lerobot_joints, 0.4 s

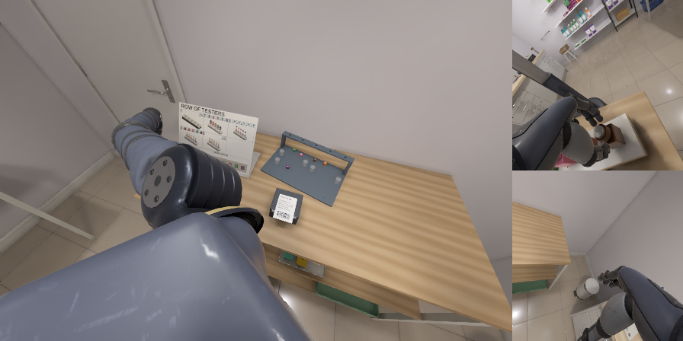R joints -53 82 100 121 95 -99 23, 351 -437 525, 0 0 -100, 100 0 0, 96, tips 15 -12 123, 21 106 124, 4 106 125, -13 107 122, -28 104 102. L joints 127 118 -138 31 -99 103 -21, -72 731 118, 1 0 -100, 52 86 0, 38, tips 15 -20 124, 24 -73 125, 6 -73 125, -10 -40 66, -21 -39 60. Torso joints 860. Base. Head 63 51. Camera 85 68 726, 29 56 -77, 89 -46 0
{"right_j1.pos": -52.5, "right_j2.pos": 81.9, "right_j3.pos": 100.0, "right_j4.pos": 120.9, "right_j5.pos": 95.4, "right_j6.pos": -99.0, "right_j7.pos": 23.2, "right_grip.pos": 100, "right_thumb_x.pos": 14.9, "right_thumb_y.pos": -12.0, "right_thumb_z.pos": 123.1, "right_index_x.pos": 21.1, "right_index_y.pos": 105.7, "right_index_z.pos": 124.2, "right_middle_x.pos": 3.9, "right_middle_y.pos": 106.3, "right_middle_z.pos": 125.3, "right_ring_x.pos": -12.6, "right_ring_y.pos": 106.7, "right_ring_z.pos": 121.6, "right_little_x.pos": -28.2, "right_little_y.pos": 104.4, "right_little_z.pos": 102.2, "left_j1.pos": 126.5, "left_j2.pos": 117.7, "left_j3.pos": -137.8, "left_j4.pos": 31.0, "left_j5.pos": -99.0, "left_j6.pos": 103.3, "left_j7.pos": -20.8, "left_grip.pos": 39, "left_thumb_x.pos": 14.6, "left_thumb_y.pos": -20.2, "left_thumb_z.pos": 124.4, "left_index_x.pos": 23.6, "left_index_y.pos": -73.2, "left_index_z.pos": 125.1, "left_middle_x.pos": 6.0, "left_middle_y.pos": -72.7, "left_middle_z.pos": 125.3, "left_ring_x.pos": -10.1, "left_ring_y.pos": -39.9, "left_ring_z.pos": 66.1, "left_little_x.pos": -21.4, "left_little_y.pos": -38.6, "left_little_z.pos": 59.6, "t1.pos": 859.6, "forward.pos": 0.0, "left.pos": 0.0, "turn_left.pos": 0.0, "pan.pos": 62.7, "tilt.pos": 50.7}

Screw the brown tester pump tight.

{"right_j1.pos": -52.5, "right_j2.pos": 81.9, "right_j3.pos": 100.0, "right_j4.pos": 120.9, "right_j5.pos": 95.4, "right_j6.pos": -99.0, "right_j7.pos": 23.2, "right_grip.pos": 100, "right_thumb_x.pos": 14.9, "right_thumb_y.pos": -12.0, "right_thumb_z.pos": 123.1, "right_index_x.pos": 21.1, "right_index_y.pos": 105.6, "right_index_z.pos": 124.3, "right_middle_x.pos": 3.9, "right_middle_y.pos": 106.3, "right_middle_z.pos": 125.3, "right_ring_x.pos": -12.6, "right_ring_y.pos": 106.7, "right_ring_z.pos": 121.6, "right_little_x.pos": -28.2, "right_little_y.pos": 104.3, "right_little_z.pos": 102.2, "left_j1.pos": 127.7, "left_j2.pos": 117.3, "left_j3.pos": -138.8, "left_j4.pos": 29.6, "left_j5.pos": -99.3, "left_j6.pos": 103.1, "left_j7.pos": -21.6, "left_grip.pos": 39, "left_thumb_x.pos": 14.7, "left_thumb_y.pos": -20.1, "left_thumb_z.pos": 124.4, "left_index_x.pos": 24.1, "left_index_y.pos": -73.7, "left_index_z.pos": 125.7, "left_middle_x.pos": 6.0, "left_middle_y.pos": -72.7, "left_middle_z.pos": 125.3, "left_ring_x.pos": -10.1, "left_ring_y.pos": -39.9, "left_ring_z.pos": 66.1, "left_little_x.pos": -21.2, "left_little_y.pos": -38.7, "left_little_z.pos": 59.6, "t1.pos": 859.6, "forward.pos": 0.1, "left.pos": 0.1, "turn_left.pos": 0.0, "pan.pos": 62.5, "tilt.pos": 50.7}
